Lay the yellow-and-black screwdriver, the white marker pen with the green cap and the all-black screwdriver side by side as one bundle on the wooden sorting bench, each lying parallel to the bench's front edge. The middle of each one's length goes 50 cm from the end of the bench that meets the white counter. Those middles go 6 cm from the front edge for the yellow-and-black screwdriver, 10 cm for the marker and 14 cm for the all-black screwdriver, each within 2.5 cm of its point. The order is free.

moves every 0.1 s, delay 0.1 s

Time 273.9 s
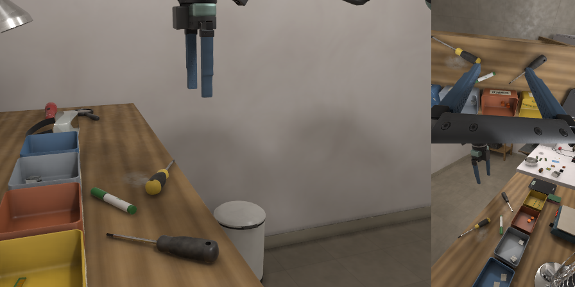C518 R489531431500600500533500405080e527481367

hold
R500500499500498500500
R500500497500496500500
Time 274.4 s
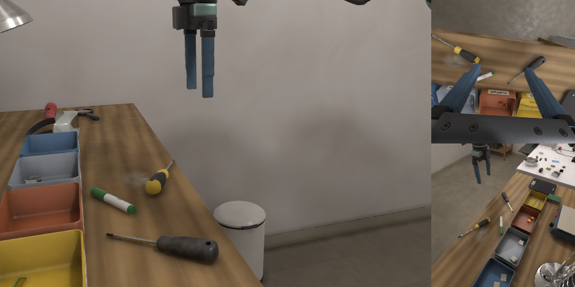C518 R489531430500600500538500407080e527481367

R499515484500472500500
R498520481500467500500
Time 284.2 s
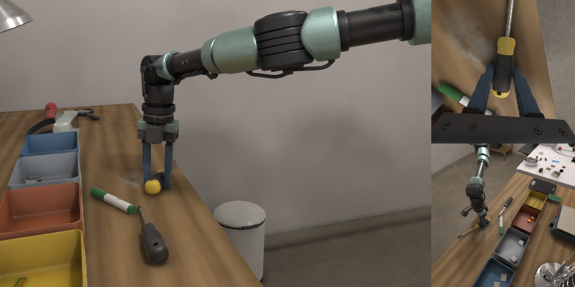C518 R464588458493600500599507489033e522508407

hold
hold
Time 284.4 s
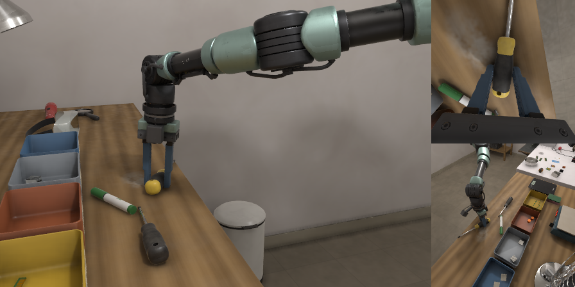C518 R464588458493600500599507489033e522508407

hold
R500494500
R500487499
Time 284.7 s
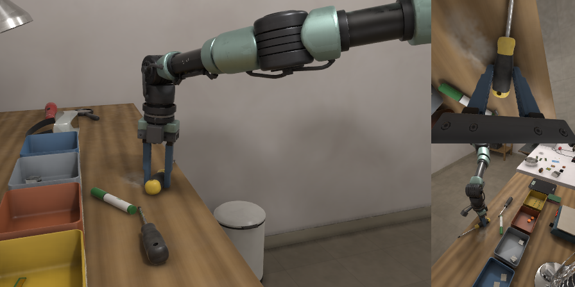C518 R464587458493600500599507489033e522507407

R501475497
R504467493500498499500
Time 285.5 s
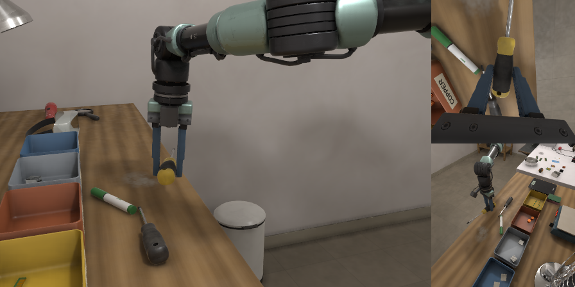C518 R475573432492600500599508509033e524499372

R524501447500488499500
R523502447500488499500
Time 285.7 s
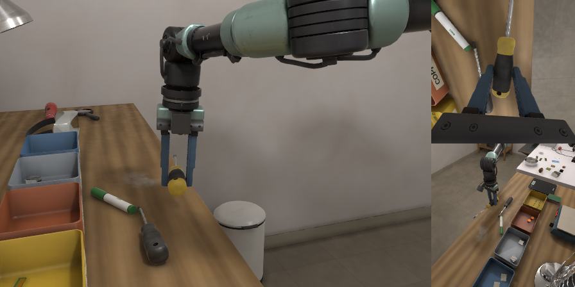C518 R481573420492600499598508518033e529499360

R522505451500489499500
R519509458499491499500e525505468
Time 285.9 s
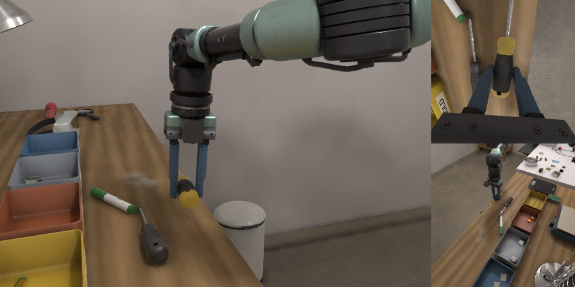C518 R486574409493600499596507527033e536499351

R513511472499494499500
R506511486500497500500
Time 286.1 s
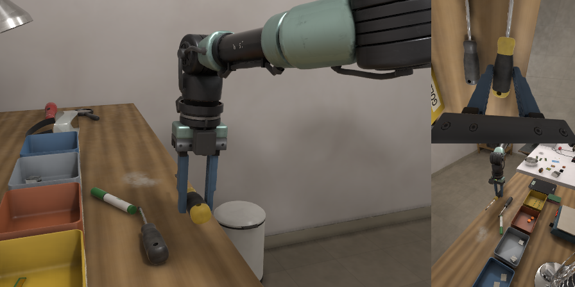C518 R489577402494600498595507531033e540500346

R502507494
hold
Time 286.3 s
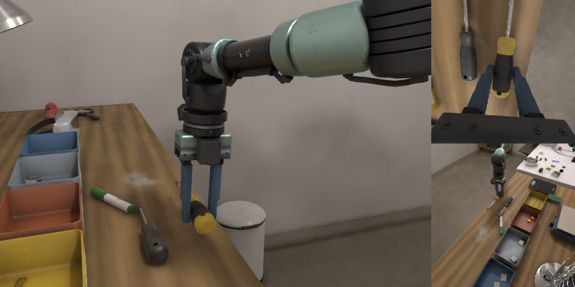C518 R489579401493600498594507532033e541501345

hold
hold
R500507500500499500500
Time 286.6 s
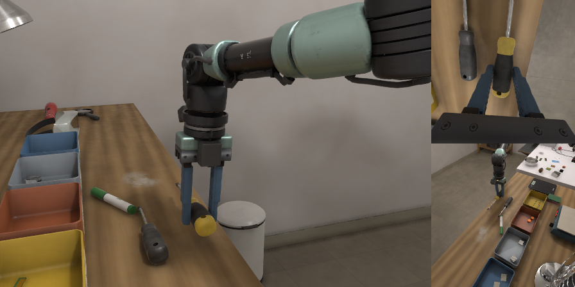C518 R490579400493600498594507532033e541501345

R500514500
R500517500500499500500
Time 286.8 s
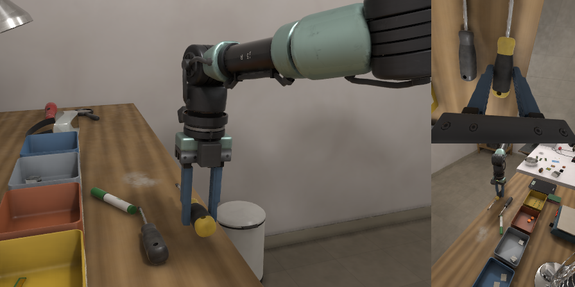C518 R490581400494600497594507533033e541503345

R500516500
R500511500
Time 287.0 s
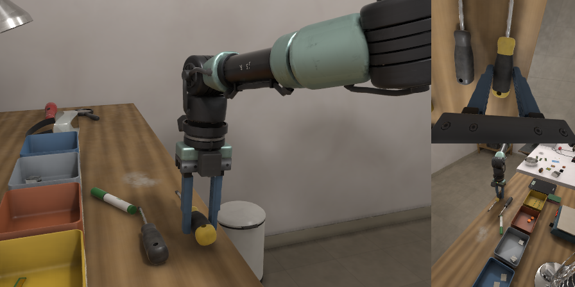C518 R490585400494600497594507534033e541504346

R500507501
hold
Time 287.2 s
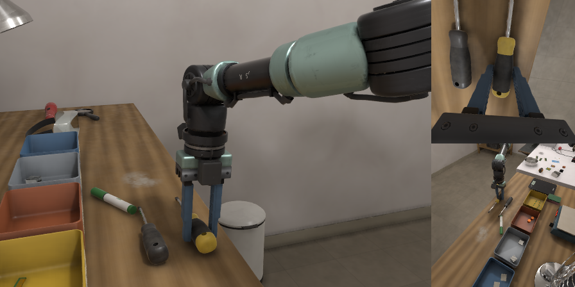C518 R490587400494600497594507534033e541505346

hold
hold
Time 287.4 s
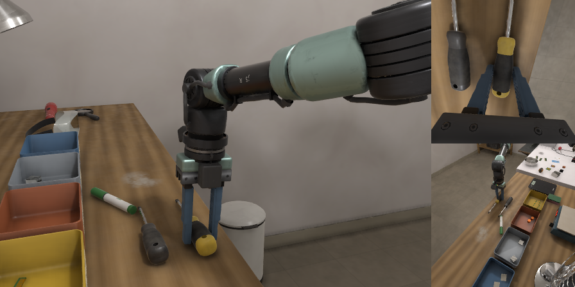C518 R490587401493600497594507534033e541505346

R500500500500500500510
R500500500500500500507
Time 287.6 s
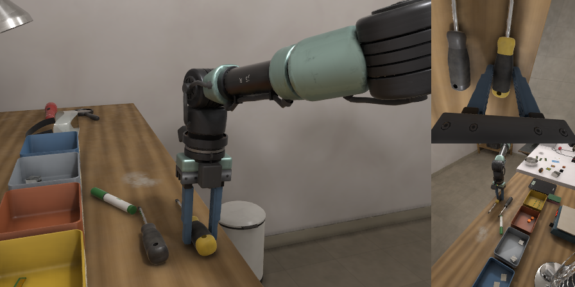C518 R490587401493600497594507534033e541505346

hold
hold
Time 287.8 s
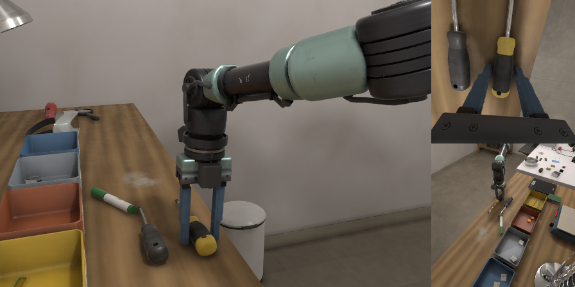C518 R490587401493600497594507534040e541505346

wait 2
R500494500
R500486500
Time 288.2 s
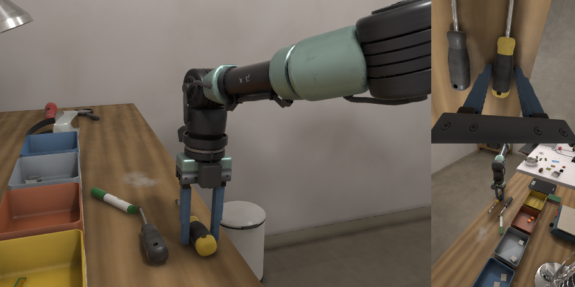C518 R490587401494600497594507534040e541505346

R498474501501499500500
R494466505502498500500
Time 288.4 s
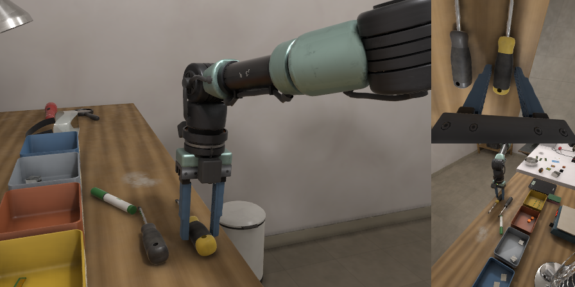C518 R490583401493600498594507534040e541502345

R483473513503495501500
R472484523506492501500
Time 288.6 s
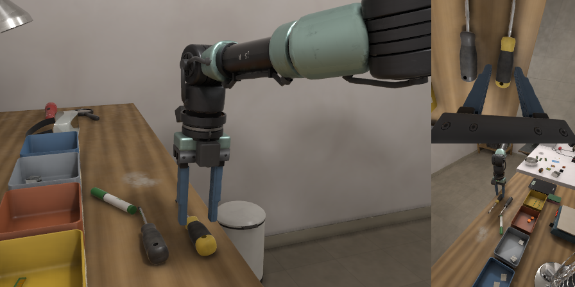C518 R487575402493600499593507536040e539499347

R463494531508490502500
R457499536509488503500
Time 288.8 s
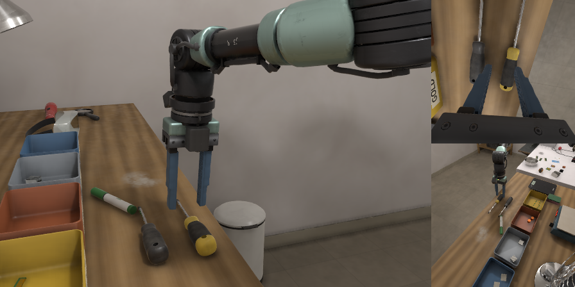C518 R480573408492600504590505543040e535501352

R455500537509487504500
R455500537509486504500
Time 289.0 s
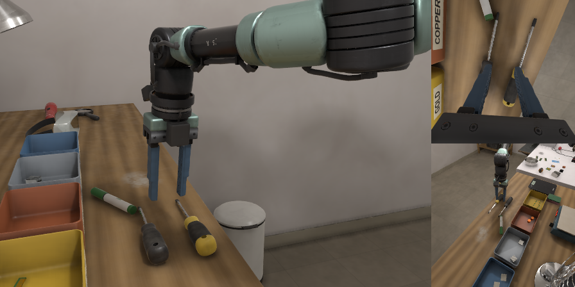C518 R470573416489599510586504552040e530502360

R454500538510486505500
R455501537509487506500
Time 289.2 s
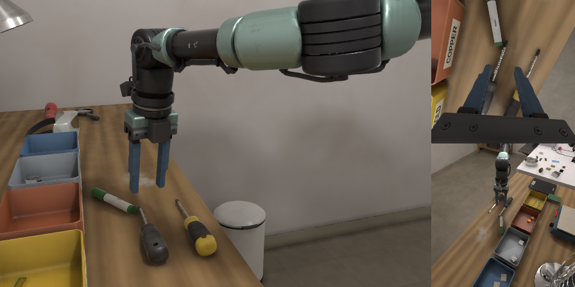C518 R460573425485598516579502561040e526504368

R459502534508488506500
R464504529507489506500
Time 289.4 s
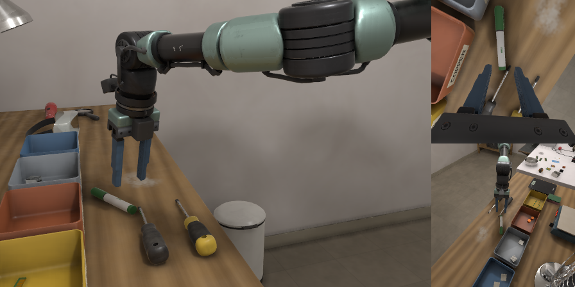C518 R451573433480596520573501568040e523505377

R475508519504492504500
R487510510502496503500
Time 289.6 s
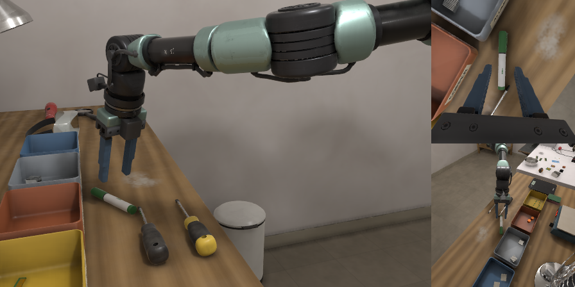C518 R444574438475594523568500574040e522507384

R494507504
hold
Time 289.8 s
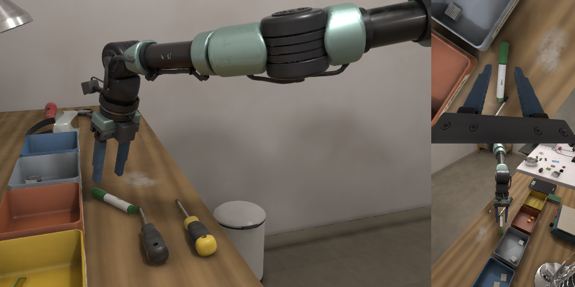C518 R442576440473593523566500575040e522508385

hold
hold
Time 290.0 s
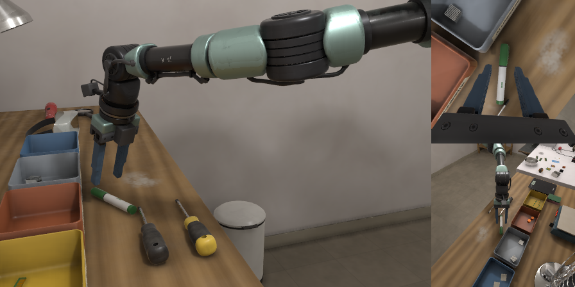C518 R441576440473593524566500575040e522508386

R501509499
R501518499
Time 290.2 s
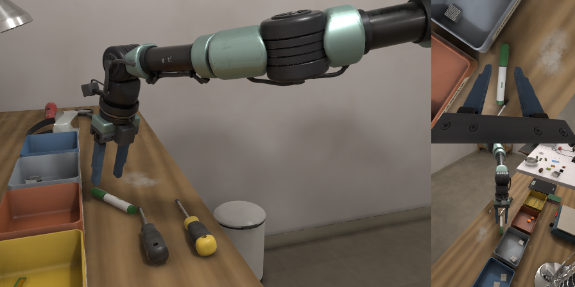C518 R442578440473593523566500575040e522508385

R500522500
R500521500
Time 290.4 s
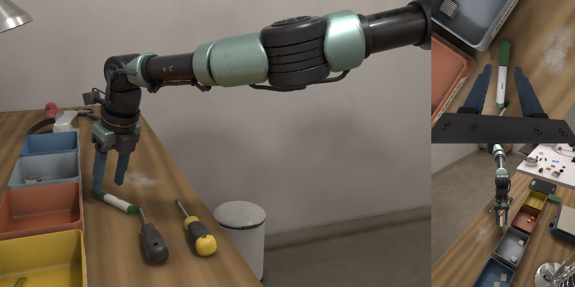C518 R442581440473593524566500575040e522510386

R500516500
R499508500500500500460
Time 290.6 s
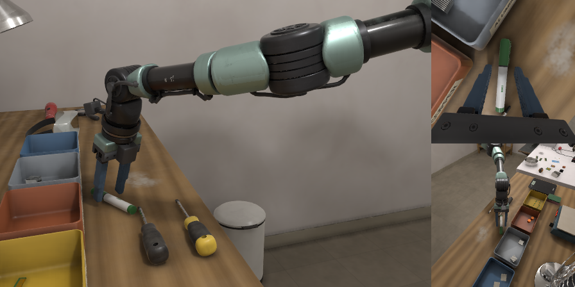C518 R442587440473593523566500575040e523512388

R500504500
hold
